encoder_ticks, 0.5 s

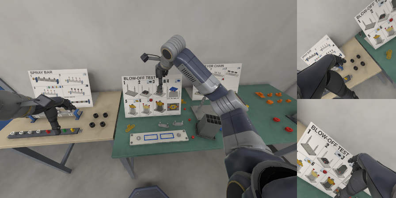R joints 23 87 -55 80 50 -98 41, 603 -119 293, 0 0 -100, 100 0 0, 72, tips 15 -12 123, 16 105 124, 6 44 74, -10 40 66, -21 39 60. L joints 79 84 -51 122 81 -98 37, 395 300 277, 0 0 -100, -100 0 0, 96, tips 15 12 123, 21 -106 124, 4 -106 125, -13 -107 122, -28 -104 102. Torso joints 589. Base. Camera 118 -5 607, 73 -8 -68, -11 -99 0
2314,3036,1426,2953,2622,936,2516,72,15,-12,123,16,105,124,6,44,74,-10,40,66,-21,39,60,2943,2999,1470,3438,2969,932,2464,96,15,12,123,21,-106,124,4,-106,125,-13,-107,122,-28,-104,102,589,0,0,2048

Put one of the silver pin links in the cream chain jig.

2313,3037,1425,2952,2622,936,2517,72,15,-12,123,16,106,124,6,44,74,-10,40,66,-21,39,60,2944,2998,1470,3437,2968,933,2461,96,15,12,123,21,-106,124,4,-106,125,-13,-107,122,-28,-104,102,589,6,14,2044
